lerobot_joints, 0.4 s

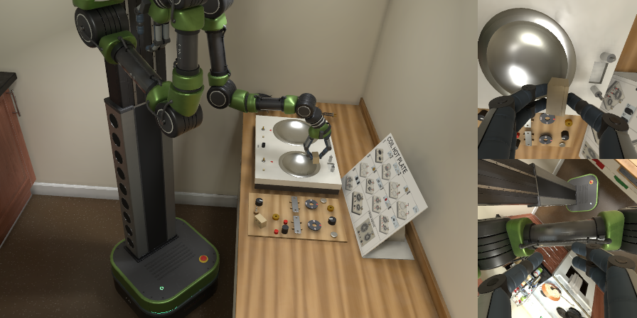R joints -1 61 118 -1 113 1, 302 -211 1598, -47 -1 -88, 88 0 -47, 40, tips 0 -29 145, 12 28 146, -12 28 146. L joints 28 1 100 -8 -60 -160, 492 440 998, 8 -5 -100, 71 70 2, 21, tips 0 19 145, 12 -19 146, -12 -19 146. Torso joints 825. Base. Camera 1216 -808 2049, -53 58 -62, 70 71 6
{"right_j1.pos": -1.2, "right_j2.pos": 61.3, "right_j3.pos": 118.3, "right_j4.pos": -0.8, "right_j5.pos": 112.6, "right_j6.pos": 0.6, "right_grip.pos": 32, "right_thumb_x.pos": 0.0, "right_thumb_y.pos": -29.1, "right_thumb_z.pos": 145.4, "right_index_x.pos": 11.5, "right_index_y.pos": 27.9, "right_index_z.pos": 146.3, "right_middle_x.pos": -11.5, "right_middle_y.pos": 27.9, "right_middle_z.pos": 146.3, "left_j1.pos": 27.6, "left_j2.pos": 0.9, "left_j3.pos": 100.0, "left_j4.pos": -8.2, "left_j5.pos": -60.1, "left_j6.pos": -159.8, "left_grip.pos": 16, "left_thumb_x.pos": 0.0, "left_thumb_y.pos": 19.2, "left_thumb_z.pos": 144.6, "left_index_x.pos": 11.5, "left_index_y.pos": -18.6, "left_index_z.pos": 146.2, "left_middle_x.pos": -11.5, "left_middle_y.pos": -18.7, "left_middle_z.pos": 146.1, "t1.pos": 824.9, "forward.pos": 0.0, "left.pos": 0.0, "turn_left.pos": 0.0}

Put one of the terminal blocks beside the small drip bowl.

{"right_j1.pos": -0.9, "right_j2.pos": 61.2, "right_j3.pos": 118.0, "right_j4.pos": -0.5, "right_j5.pos": 112.9, "right_j6.pos": 0.5, "right_grip.pos": 32, "right_thumb_x.pos": 0.0, "right_thumb_y.pos": -28.7, "right_thumb_z.pos": 145.5, "right_index_x.pos": 11.5, "right_index_y.pos": 28.2, "right_index_z.pos": 146.4, "right_middle_x.pos": -11.5, "right_middle_y.pos": 28.2, "right_middle_z.pos": 146.4, "left_j1.pos": 27.3, "left_j2.pos": 1.0, "left_j3.pos": 100.0, "left_j4.pos": -8.5, "left_j5.pos": -60.2, "left_j6.pos": -159.6, "left_grip.pos": 5, "left_thumb_x.pos": 0.0, "left_thumb_y.pos": 4.5, "left_thumb_z.pos": 139.3, "left_index_x.pos": 11.5, "left_index_y.pos": -6.9, "left_index_z.pos": 142.5, "left_middle_x.pos": -11.5, "left_middle_y.pos": -6.8, "left_middle_z.pos": 142.1, "t1.pos": 824.9, "forward.pos": -30.6, "left.pos": 39.1, "turn_left.pos": -1.2}
